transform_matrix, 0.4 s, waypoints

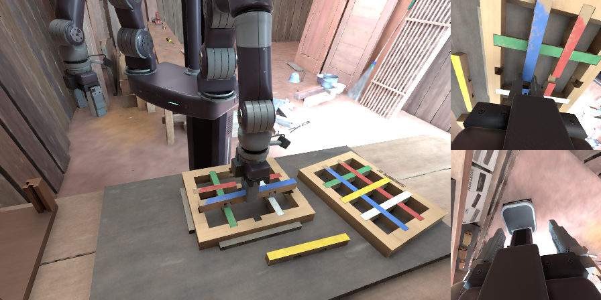R 325 -130 164, 0 0 -100, 0 -100 0, 94. L 289 450 81, -3 3 -100, -64 -77 0, 17. Base. Camera 687 613 520, -69 -42 -58, -54 84 4
right matrix: 1.000 0.000 -0.002 0.325 0.000 -1.000 -0.001 -0.130 -0.002 0.001 -1.000 0.164; gripper: 0.094
left matrix: 0.770 -0.637 -0.029 0.289 -0.637 -0.771 0.025 0.450 -0.039 -0.001 -0.999 0.081; gripper: 0.017
base: 0.000 0.000 0.000

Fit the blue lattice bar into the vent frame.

right matrix: 1.000 0.000 -0.002 0.325 0.000 -1.000 -0.002 -0.130 -0.002 0.002 -1.000 0.164
left matrix: 0.770 -0.637 -0.029 0.290 -0.636 -0.771 0.026 0.448 -0.039 -0.001 -0.999 0.075; gripper: 0.000
base: 0.000 0.000 -0.001
